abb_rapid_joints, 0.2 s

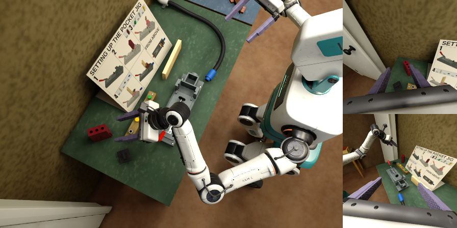R joints 50 48 2 131 -79 90 18, 387 -144 1120, 43 77 -48, 81 -56 -17, 128. L joints 77 48 -40 96 -142 100 44, 632 408 1096, 71 32 -62, 40 -92 -1, 66. Torso joints 271. Base. Camera 360 568 2015, 13 -29 -95, -91 -40 0
T_ROB_R: MoveAbsJ [50.1,48.0,2.0,131.3,-79.0,89.9,18.4], vmax, fine, tool0;
T_ROB_R: g_MoveTo 128.0;
T_ROB_L: MoveAbsJ [77.4,48.2,-40.2,96.1,-142.2,99.6,43.8], vmax, fine, tool0;
T_ROB_L: g_MoveTo 65.8;
Set_torso [271.3];
Set_base [0.0,0.0,0.0];

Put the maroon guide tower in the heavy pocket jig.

T_ROB_R: MoveAbsJ [50.3,48.0,2.0,131.2,-78.9,89.9,18.4], vmax, fine, tool0;
T_ROB_L: MoveAbsJ [80.0,43.2,-49.5,86.4,-148.4,94.5,50.7], vmax, fine, tool0;
Set_torso [270.4];
Set_base [0.0,0.1,0.0];
